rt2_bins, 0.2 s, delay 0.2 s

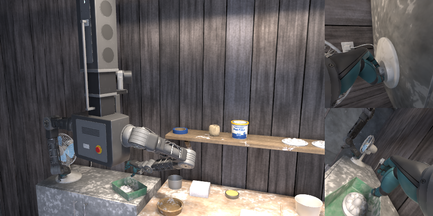R 335 112 159, 4 61 -79, 7 79 61, 56, tips 15 11 124, 21 82 125, 4 82 125, -13 82 122. L 162 683 49, 13 79 -61, -99 16 0, 12, tips 15 -28 124, 15 -66 125, 6 -44 66, -10 -41 58. Base. Camera -1011 -1137 952, 81 57 -17, 57 -82 -1

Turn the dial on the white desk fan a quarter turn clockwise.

0 128 128 128 128 128 128 106 128 128 128 128 128 128 128 128 128 128 128 128 127 128 128 127 129 97 255 127 128 128 128 128 128 128 127 127 128 127 127 128 128 128
